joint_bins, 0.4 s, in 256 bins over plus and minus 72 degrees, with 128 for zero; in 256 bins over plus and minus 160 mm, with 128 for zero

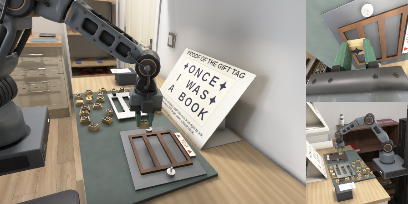R joints 23 26 95 0 59 -100, 497 -186 97, 0 1 -100, 97 -22 -1, 27. Torso joints 458. Base. Camera 303 -653 421, 38 81 -45, 92 -39 8

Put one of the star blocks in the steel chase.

140 159 75 129 149 105 48 128 128 128 128
